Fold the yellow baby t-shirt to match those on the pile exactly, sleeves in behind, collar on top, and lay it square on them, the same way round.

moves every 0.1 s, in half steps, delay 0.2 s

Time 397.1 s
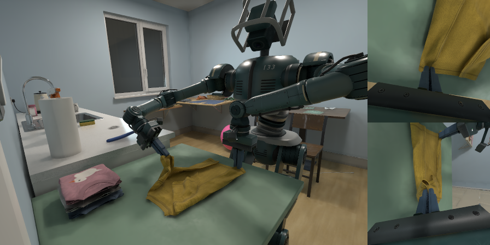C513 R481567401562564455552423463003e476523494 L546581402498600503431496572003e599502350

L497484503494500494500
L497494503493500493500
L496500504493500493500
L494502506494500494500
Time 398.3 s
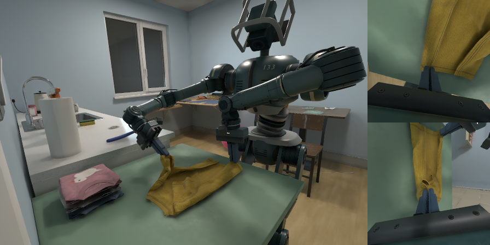C513 R481567401562564454552423463003e476523494 L544577405508599492431512571003e587498357

L495516509494500494500
L495518509496500496500
L494516506497500497500
L496512504497500497500
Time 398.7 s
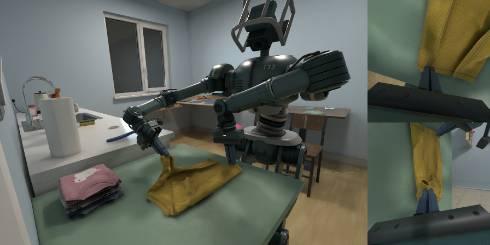C513 R481567401562564455552423463003e476523494 L542580407512598487432518571003e582499360

L497508503
L499506501
hold
hold
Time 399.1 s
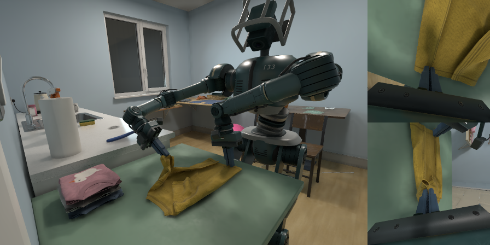C513 R481567401562564455552423463003e476523494 L541583408514598485432520570003e579501363

hold
L497498503499500499509
L494498506499500499519
L493498507
L493500507500500500515
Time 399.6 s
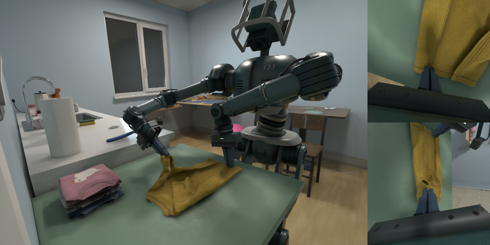C513 R481567401562564455552423463003e476523494 L541583408514598485432521570006e579501363

L493500507
L493498507501500501504
L496494504
L499490501
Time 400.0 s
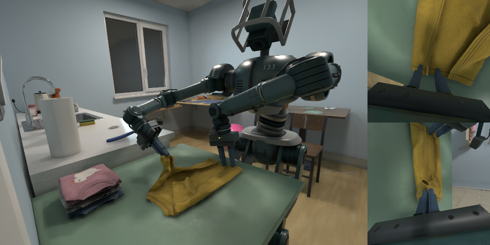C513 R481567401562564455552423463003e476523494 L540583410515598485432521570030e577502364

L500482500501500501500
L500474500503500503500
L500468500506500506500
L499464499507500507500
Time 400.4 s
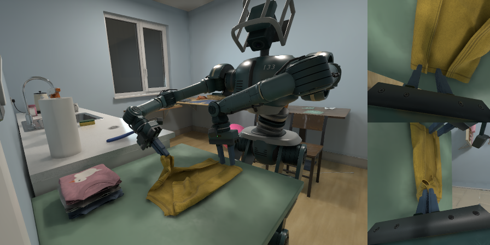C513 R481567401562564455552423463003e476523494 L539581410514598486432520570034e577501364

L501466496507500507500
L505472489509500508500
R500500500501500501500 L508476477509500508500
L510478463509500508500
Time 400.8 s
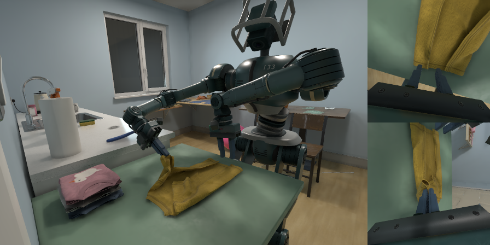C513 R481567401562564455552423463003e476523494 L539574410509599490431514571034e581497361

R501498499503498503500 L513480454510500510500
R501496496503498503500 L514484447510500510500
R503494494503496506500 L514486444510500510500
R501492496504496507500 L511488445509500508500
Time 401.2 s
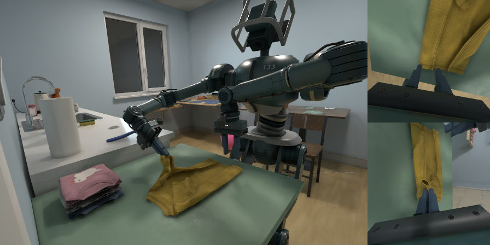C513 R481567401562565456553424462003e476523494 L541569403503600497431504572034e592495354

R503490494506496508500 L509492447509500508500
R503490491507494510500 L504494449507500507500
R504490490507494510500 L500496450507500507500
R505490489507494513500 L499496452506500506500
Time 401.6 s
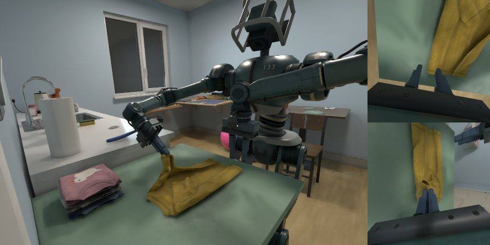C513 R482565399559569459557428461003e476520492 L544566392496600504431495572034e606496348

R507492490507492513500 L497498453506500506500
R505490489507492513500 L497498453506500506500e530498495
R505492489509492511500 L495498451506500506500
R507494487509492514500 L493496449504500504500
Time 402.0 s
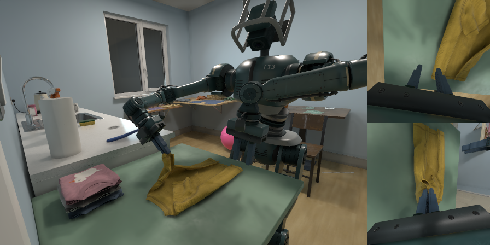C513 R483563397555576466565435461003e476517487 L544566382492599508431488571034e615497346

R507496487507492513500 L492498454504500504500
R507496487507494513500 L492498456504500504500
R507498487507494513500 L492500465504498504500
R508496486506492514500 L492498473
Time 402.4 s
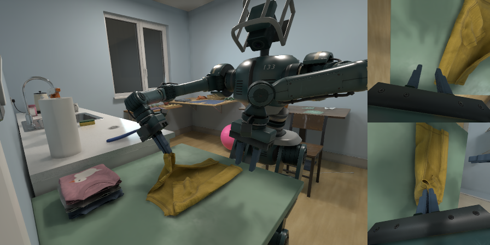C513 R484562395550583474573444461003e477513481 L542565371489599512432483571034e620498345

R508498488506490514500 L495500482501500501500
R510498487505492513500 L497500489
R508500486505492513500 L498500496501500501500
R510500484506492514500
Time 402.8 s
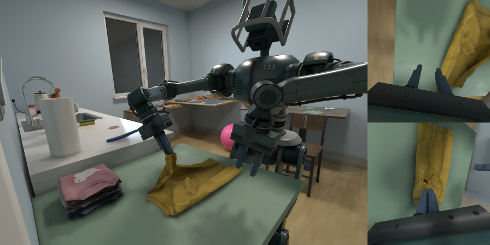C513 R486561392543588480580453463003e479511476 L541565365487598514432480570034e622499345

R511498483506492514500 L500500500
R514500483506492514500
R515506481505492513500
R518510478505492513500
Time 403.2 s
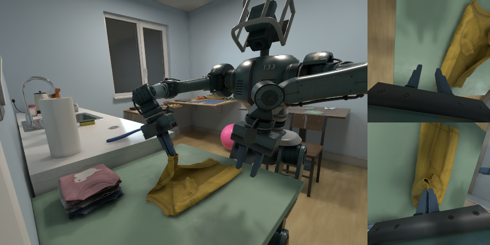C513 R488561389535592486586462466003e481508470 L541565365486598515432479570034e622499345

R521518475505492513500
R523524473505490513500e525492463
R522530474505490513500e526498464
R523530475503492514500
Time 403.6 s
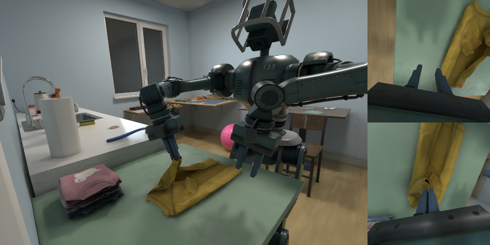C513 R491563384527596492591471470003e485507464 L541565365486598515432480570034e622499345

R524534478503494511500
R522536480502494507500
R519534483502496507500
R514532486502496507500
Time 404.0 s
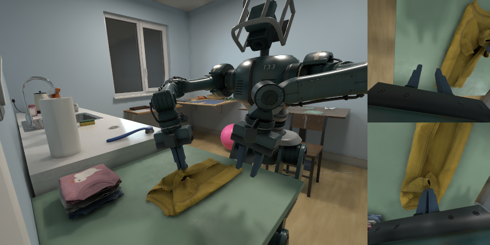C513 R496569379519598496595481475003e490508456 L541565365486598515432480570034e622499345

R510530490
R507528493500500503500
R504522496
R504516496
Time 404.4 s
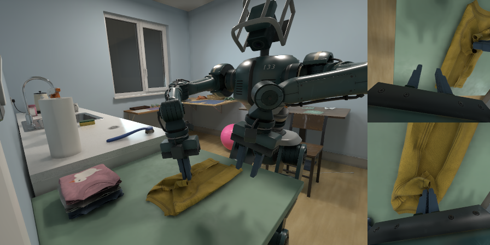C513 R499576376515599498596485478003e494511452 L541565365486598515432479570034e622499345

R503510497
R501508499
R500504500500500503500
hold
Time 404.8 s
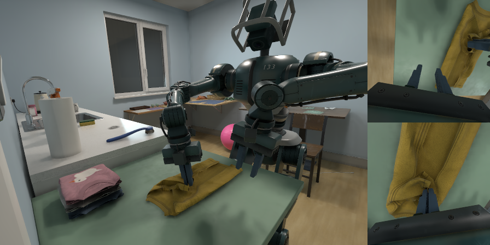C513 R500580375514599497596485478003e496513451 L541565365486598515432479570034e622499345

hold
hold
R500502500
R501504499
R503506497500500503500
